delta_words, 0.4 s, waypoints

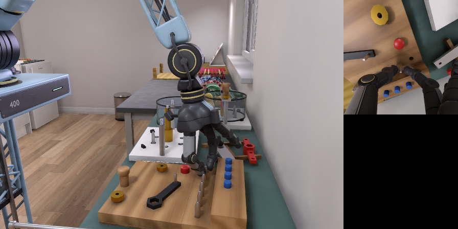R 84 337 647, 18 98 -6, 66 -7 75, 13, tips 0 -19 176, 30 125 157, 0 18 179, -30 125 157. Camera 406, 0 29 96, 100 1 0

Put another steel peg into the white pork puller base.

R left 1 down 8 tipaway 0 close 13t500508498i500498502m500488496r500497503
